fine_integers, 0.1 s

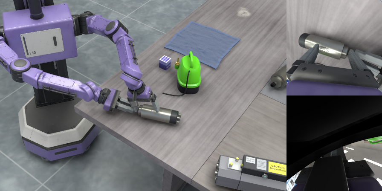R 625 322 784, 47 83 -30, -81 54 23, 18. L 676 375 815, 6 31 -95, -57 -77 -29, 93. Camera 1751 -13 2007, -68 23 -70, 31 95 2
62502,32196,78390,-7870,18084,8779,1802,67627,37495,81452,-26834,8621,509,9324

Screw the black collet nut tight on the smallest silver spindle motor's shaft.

62435,32234,78359,-7892,18079,8788,2,67542,37801,80625,-26796,8589,409,9358
